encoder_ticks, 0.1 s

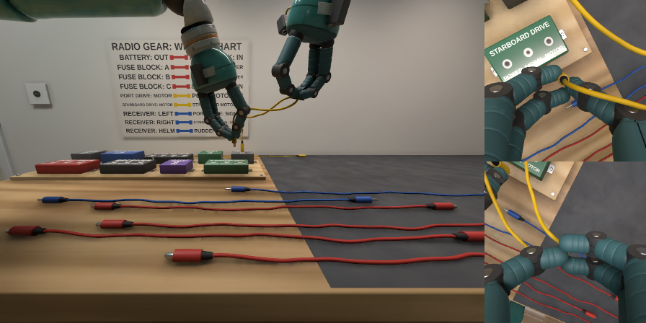R joints 123 64 -71 111 97 -87 134, 503 -97 173, 27 10 -96, 52 -85 6, 0, tips 0 -6 129, 12 3 130, -12 4 131. L joints 110 54 -64 104 -94 78 -44, 540 21 113, 27 -29 -92, -53 -84 11, 0, tips 0 8 144, 12 -12 147, -12 -2 144. Torso joints 397. Base. Head 0 13. Camera 191 0 126, 98 0 -22, 0 -100 0
3452,2778,1245,3307,3149,1054,3573,0,0,-6,129,12,3,130,-12,4,131,3298,2660,1320,3236,973,2936,1544,0,0,8,144,12,-12,147,-12,-2,144,397,0,0,2048,2048,2191

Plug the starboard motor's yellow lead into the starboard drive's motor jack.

3434,2752,1232,3256,3128,1058,3510,0,0,-2,126,12,0,129,-12,0,129,3301,2627,1295,3180,946,2946,1542,0,0,1,141,12,-3,144,-12,0,143,397,0,0,2048,2048,2191
